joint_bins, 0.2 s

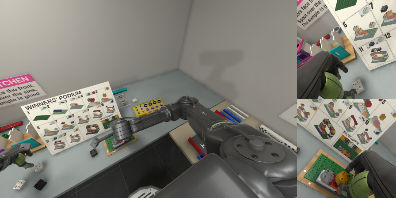R joints 57 28 -85 117 23 -90 84, 426 -45 880, -1 -1 -100, 100 2 -1, 14, tips 16 28 124, 15 67 125, 7 45 63, -10 43 56, -22 42 51. L joints 80 66 -105 103 42 -48 71, 512 351 882, 0 0 -100, -98 -19 0, 28, tips 15 -17 124, 15 -76 125, 6 -44 74, -10 -40 66, -21 -39 59. Torso joints 467. Base. Camera 94 -38 1439, 62 -36 -70, -50 -87 0

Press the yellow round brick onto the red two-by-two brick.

128 128 128 128 128 128 128 0 128 128 128 128 128 128 128 128 128 128 128 128 128 128 128 117 124 127 111 124 143 129 73 128 128 128 128 128 128 128 128 128 128 128 128 128 128 128 128 128 128 128
